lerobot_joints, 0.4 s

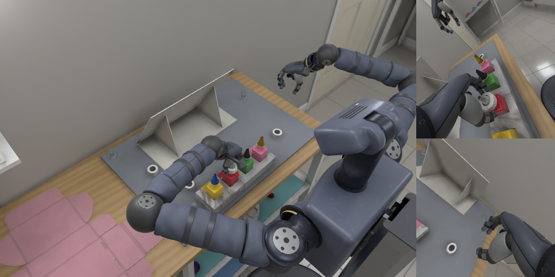R joints 128 80 -110 117 84 -70 34, 490 -351 1113, 1 0 -100, 100 10 1, 40, tips 14 19 124, 24 74 125, 6 74 125, -10 40 66, -21 39 59. L joints 101 39 -105 118 94 -42 -1, 425 19 991, 0 0 -100, -20 98 0, 46, tips 15 -16 124, 24 -77 125, 6 -77 125, -10 -39 64, -21 -39 59. Torso joints 696. Base. Camera -85 600 1985, 50 -45 -74, -67 -74 1
{"right_j1.pos": 127.8, "right_j2.pos": 79.7, "right_j3.pos": -110.4, "right_j4.pos": 117.3, "right_j5.pos": 83.6, "right_j6.pos": -70.3, "right_j7.pos": 33.5, "right_grip.pos": 41, "right_thumb_x.pos": 14.5, "right_thumb_y.pos": 19.4, "right_thumb_z.pos": 124.5, "right_index_x.pos": 23.7, "right_index_y.pos": 74.0, "right_index_z.pos": 125.4, "right_middle_x.pos": 6.1, "right_middle_y.pos": 74.2, "right_middle_z.pos": 125.0, "right_ring_x.pos": -10.0, "right_ring_y.pos": 40.1, "right_ring_z.pos": 66.3, "right_little_x.pos": -21.1, "right_little_y.pos": 38.9, "right_little_z.pos": 59.4, "left_j1.pos": 101.0, "left_j2.pos": 39.2, "left_j3.pos": -104.8, "left_j4.pos": 118.4, "left_j5.pos": 94.5, "left_j6.pos": -42.0, "left_j7.pos": -0.9, "left_grip.pos": 48, "left_thumb_x.pos": 15.1, "left_thumb_y.pos": -16.0, "left_thumb_z.pos": 124.1, "left_index_x.pos": 24.2, "left_index_y.pos": -76.7, "left_index_z.pos": 125.3, "left_middle_x.pos": 5.7, "left_middle_y.pos": -77.0, "left_middle_z.pos": 124.8, "left_ring_x.pos": -9.7, "left_ring_y.pos": -39.2, "left_ring_z.pos": 63.9, "left_little_x.pos": -21.1, "left_little_y.pos": -39.1, "left_little_z.pos": 58.9, "t1.pos": 696.1, "forward.pos": 0.0, "left.pos": 0.0, "turn_left.pos": 0.0}

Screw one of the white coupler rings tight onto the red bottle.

{"right_j1.pos": 127.7, "right_j2.pos": 79.8, "right_j3.pos": -110.5, "right_j4.pos": 117.3, "right_j5.pos": 83.5, "right_j6.pos": -70.1, "right_j7.pos": 33.6, "right_grip.pos": 41, "right_thumb_x.pos": 14.6, "right_thumb_y.pos": 19.4, "right_thumb_z.pos": 124.5, "right_index_x.pos": 23.7, "right_index_y.pos": 74.1, "right_index_z.pos": 125.4, "right_middle_x.pos": 6.1, "right_middle_y.pos": 74.3, "right_middle_z.pos": 124.9, "right_ring_x.pos": -10.0, "right_ring_y.pos": 40.1, "right_ring_z.pos": 66.3, "right_little_x.pos": -20.7, "right_little_y.pos": 38.9, "right_little_z.pos": 59.6, "left_j1.pos": 104.1, "left_j2.pos": 36.5, "left_j3.pos": -107.2, "left_j4.pos": 128.1, "left_j5.pos": 62.4, "left_j6.pos": -52.2, "left_j7.pos": 58.4, "left_grip.pos": 47, "left_thumb_x.pos": 15.0, "left_thumb_y.pos": -16.1, "left_thumb_z.pos": 124.1, "left_index_x.pos": 24.2, "left_index_y.pos": -76.8, "left_index_z.pos": 125.3, "left_middle_x.pos": 5.7, "left_middle_y.pos": -77.0, "left_middle_z.pos": 124.8, "left_ring_x.pos": -9.7, "left_ring_y.pos": -40.2, "left_ring_z.pos": 65.7, "left_little_x.pos": -21.0, "left_little_y.pos": -39.2, "left_little_z.pos": 59.5, "t1.pos": 697.0, "forward.pos": 0.0, "left.pos": 0.0, "turn_left.pos": 0.0}
